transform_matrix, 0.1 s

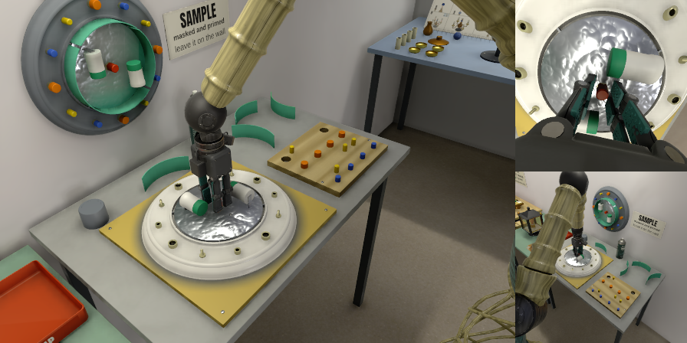R 763 -246 62, -1 0 -100, -76 65 1, 28. Base. Camera 577 494 691, 9 -80 -59, -100 -9 -3
matrix: -0.649 -0.761 -0.011 0.763 -0.761 0.649 0.002 -0.246 0.006 0.010 -1.000 0.062; gripper: 0.028
base: 0.000 0.000 0.000

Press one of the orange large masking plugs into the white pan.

matrix: -0.650 -0.760 -0.012 0.763 -0.760 0.650 0.003 -0.246 0.006 0.011 -1.000 0.062
